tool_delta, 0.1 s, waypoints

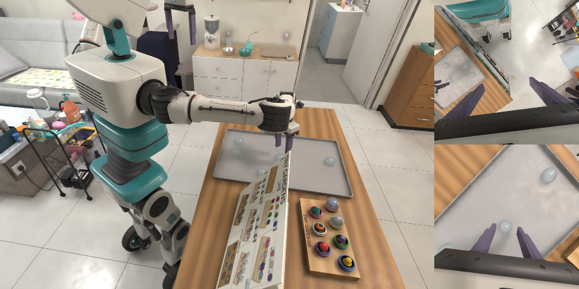R 296 706 840, 13 99 5, 42 -1 -91, 59. L -160 313 1140, 0 100 0, -77 0 64, 128. Base. Camera 781, 0 63 78, 100 0 0

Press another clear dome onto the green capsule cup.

R498499506501501501500 L500500500 B500500500
